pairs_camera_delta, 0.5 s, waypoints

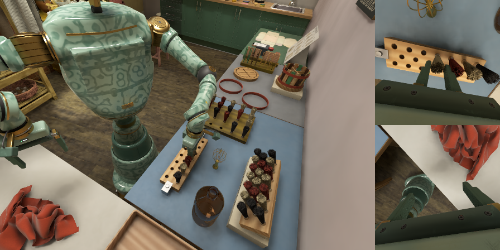R -477 102 560, -6 69 72, -82 38 -43, 110. L 21 114 740, -5 69 72, -48 61 -63, 30. Base. Camera 710, 6 -69 -72

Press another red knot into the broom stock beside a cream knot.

R: position x=+0 y=+0 z=+0 | L: position x=+47 y=-67 z=+23 rotation rx=+0.0 ry=-0.1 rz=+0.1 grip=+17 | base forward=+0 left=+0 turn_left=+0.0
